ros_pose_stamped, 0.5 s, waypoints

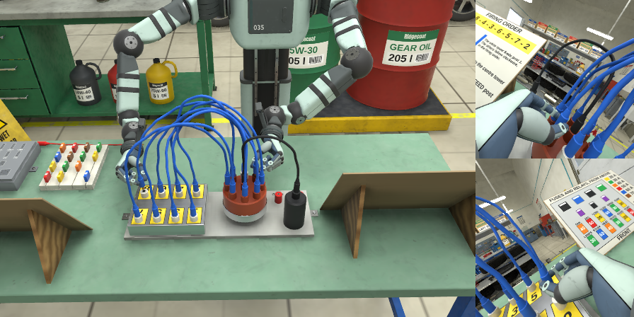R 628 -375 103, 70 68 -20, 70 -71 1, 3, tips 16 28 104, 15 50 105, 6 38 52, -8 36 47. L 627 -58 145, 69 -69 -21, -70 -71 2, 2, tips 14 -29 104, 13 -51 105, 6 -38 53, -8 -36 47. Base. Camera 1477 -88 856, -78 -2 -63, -1 100 -2
right_pose: {position: {x: 0.6284, y: -0.3749, z: 0.1032}, orientation: {x: -0.716, y: -0.296, z: -0.586, w: 0.235}}
right_gripper: {position: 0.0026}
right_thumb: {thumb_x: 0.0161, thumb_y: 0.0285, thumb_z: 0.1039}
right_index: {index_x: 0.0155, index_y: 0.0498, index_z: 0.1051}
right_middle: {middle_x: 0.0056, middle_y: 0.0376, middle_z: 0.0525}
right_ring: {ring_x: -0.0085, ring_y: 0.0365, ring_z: 0.0470}
left_pose: {position: {x: 0.6267, y: -0.0582, z: 0.1452}, orientation: {x: 0.723, y: -0.291, z: 0.577, w: 0.244}}
left_gripper: {position: 0.0023}
left_thumb: {thumb_x: 0.0137, thumb_y: -0.0293, thumb_z: 0.1040}
left_index: {index_x: 0.0132, index_y: -0.0506, index_z: 0.1052}
left_middle: {middle_x: 0.0057, middle_y: -0.0377, middle_z: 0.0527}
left_ring: {ring_x: -0.0082, ring_y: -0.0357, ring_z: 0.0473}
base: {forward: 0.0000, left: 0.0000, turn_left: 0.000}

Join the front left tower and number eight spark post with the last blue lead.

right_pose: {position: {x: 0.6283, y: -0.3745, z: 0.1009}, orientation: {x: -0.712, y: -0.302, z: -0.591, w: 0.228}}
right_gripper: {position: 0.0000}
right_thumb: {thumb_x: 0.0184, thumb_y: 0.0490, thumb_z: 0.0953}
right_index: {index_x: 0.0169, index_y: 0.0294, index_z: 0.0954}
right_middle: {middle_x: 0.0056, middle_y: 0.0371, middle_z: 0.0531}
right_ring: {ring_x: -0.0085, ring_y: 0.0366, ring_z: 0.0470}
left_pose: {position: {x: 0.6255, y: -0.0580, z: 0.1381}, orientation: {x: 0.716, y: -0.289, z: 0.585, w: 0.247}}
left_gripper: {position: 0.0004}
left_thumb: {thumb_x: 0.0163, thumb_y: -0.0495, thumb_z: 0.0959}
left_index: {index_x: 0.0171, index_y: -0.0294, index_z: 0.0960}
left_middle: {middle_x: 0.0056, middle_y: -0.0372, middle_z: 0.0533}
left_ring: {ring_x: -0.0082, ring_y: -0.0353, ring_z: 0.0473}
